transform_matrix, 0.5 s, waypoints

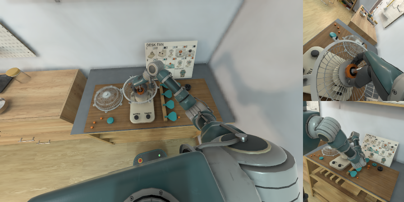R 533 -37 150, 0 -2 -100, 28 96 -1, 45, tips 14 15 124, 23 74 125, 6 75 125, -10 43 56, -22 42 51. Base. Head -14 60. Camera 118 -20 726, 48 -11 -87, -23 -97 0
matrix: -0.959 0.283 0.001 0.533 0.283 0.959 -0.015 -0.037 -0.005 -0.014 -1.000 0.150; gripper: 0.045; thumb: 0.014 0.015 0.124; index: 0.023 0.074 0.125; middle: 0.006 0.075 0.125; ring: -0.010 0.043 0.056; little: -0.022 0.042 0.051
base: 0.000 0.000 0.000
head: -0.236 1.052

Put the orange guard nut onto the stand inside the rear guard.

matrix: -0.308 0.951 0.002 0.534 0.951 0.308 -0.018 -0.034 -0.018 -0.004 -1.000 0.149; gripper: 0.030; thumb: 0.017 0.033 0.121; index: 0.023 0.069 0.124; middle: 0.006 0.068 0.123; ring: -0.010 0.042 0.056; little: -0.021 0.042 0.051
